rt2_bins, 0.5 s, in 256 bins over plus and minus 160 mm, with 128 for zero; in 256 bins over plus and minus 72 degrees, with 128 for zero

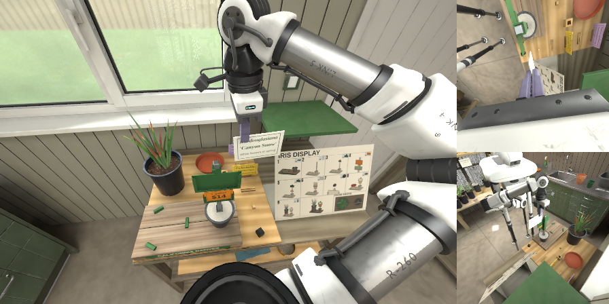R 577 24 444, 3 -7 -100, 96 28 1, 1. Base. Head 9 42. Camera 252 13 682, 73 12 -67, 16 -99 0

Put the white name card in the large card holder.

0 84 181 124 127 128 128 254 128 128 128 128 128
